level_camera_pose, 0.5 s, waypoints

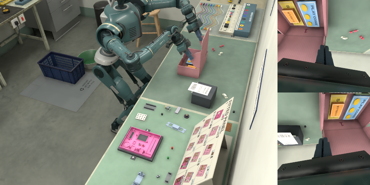R 258 926 1311, 56 82 -10, 17 1 99, 2. L 352 924 1511, 45 82 -35, 62 -1 78, 2. Base. Camera 1082, -4 67 74, 100 6 0
R565731578556582490517501599002 L588731628545582465562499578002 B500500500

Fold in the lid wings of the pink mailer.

R563735584564569466549498587000 L582735625568569475534501594000 B500501500
